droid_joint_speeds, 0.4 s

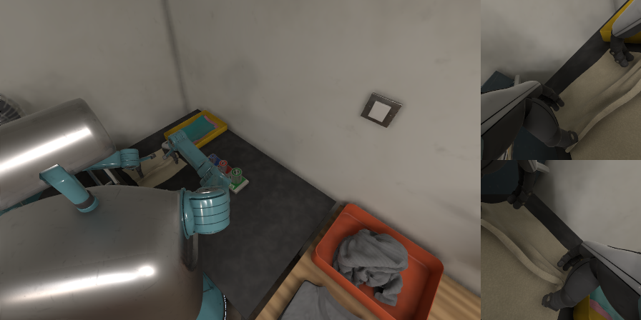R joints 51 7 -43 66 34 -60 -2, 604 -41 18, 0 0 -100, 80 59 0, 62, tips 15 6 125, 21 82 126, 4 84 125. L joints 80 21 -100 95 39 -92 117, 516 111 40, -1 -1 -100, -82 -58 1, 57, tips 15 -11 124, 21 -82 125, 4 -83 125. Torso joints 305. Base. Camera -204 -274 903, 64 -10 -76, -15 -99 1

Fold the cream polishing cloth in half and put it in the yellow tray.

[0.00, 0.00, 0.00, 0.00, 0.00, 0.00, 0.00, 0.40, 0.000, 0.000, 0.000, 0.000, 0.010, 0.000, 0.000, 0.003, 0.000, -0.03, -0.04, -0.01, 0.07, -0.04, -0.08, 0.08, 0.41, 0.000, 0.000, 0.000, 0.000, 0.000, 0.000, 0.000, 0.000, 0.000, 0.000, 0.000, 0.000, 0.000]
